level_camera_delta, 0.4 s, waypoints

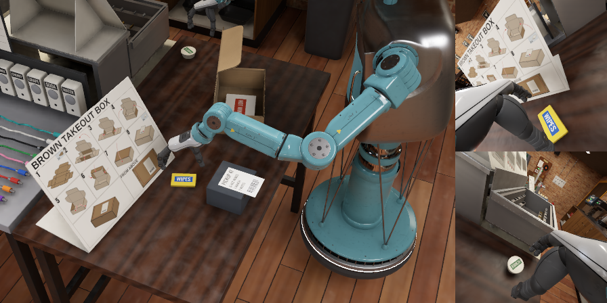R -75 1169 1809, -12 98 -15, -87 -3 49, 76, tips 15 1 125, 21 92 126, 4 93 125. L -110 1220 1171, 0 100 0, 100 0 0, 96, tips 16 9 124, 21 -102 125, 4 -103 125. Base. Camera 2078, 1 71 71, 100 -2 0

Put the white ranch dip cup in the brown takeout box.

R447546513503508495503t500498500i500501500m500501500 L500500500500500500499t500500500i500499500m500499500 B500500500
